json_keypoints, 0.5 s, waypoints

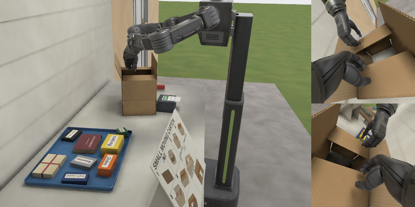R 546 36 283, 1 -10 -100, 0 100 -10, 27, tips 12 18 105, 17 57 105, 3 58 106, -11 58 102, -23 59 92. L 485 171 283, -6 8 -100, -67 74 10, 27, tips 12 -18 105, 18 -58 105, 3 -57 106, -10 -58 102, -23 -60 92. Base. Camera -70 1667 746, 25 -88 -40, -96 -27 1
{"right": {"points": [545.7, 47.4, 402.6, 546.5, 12.1, 285.5, 546.4, 59.2, 280.9], "thumb": [11.8, 17.7, 104.9], "index": [17.3, 57.4, 105.2], "middle": [3.2, 57.7, 105.7], "ring": [-10.7, 57.9, 102.2], "little": [-23.3, 59.5, 91.8]}, "left": {"points": [491.9, 162.0, 402.7, 468.9, 188.5, 285.5, 500.4, 153.6, 281.0], "thumb": [12.0, -17.9, 104.8], "index": [17.8, -58.0, 105.2], "middle": [3.3, -57.5, 105.6], "ring": [-10.3, -58.4, 101.7], "little": [-22.9, -60.0, 92.1]}, "base": [0.0, 0.0, 0.000]}

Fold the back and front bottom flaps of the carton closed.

{"right": {"points": [545.1, 35.0, 472.6, 546.3, 12.5, 352.6, 545.1, 57.1, 352.5], "thumb": [12.6, 20.3, 104.8], "ring": [-10.6, 58.1, 102.2], "little": [-23.2, 59.4, 91.8]}, "left": {"points": [483.7, 171.3, 472.8, 468.5, 187.3, 352.8, 498.6, 155.0, 352.8], "thumb": [12.7, -20.2, 104.7], "index": [17.9, -57.9, 105.2], "middle": [3.3, -58.0, 105.1], "ring": [-10.3, -58.9, 101.7], "little": [-22.8, -60.5, 92.1]}, "base": [0.0, 0.1, 0.000]}
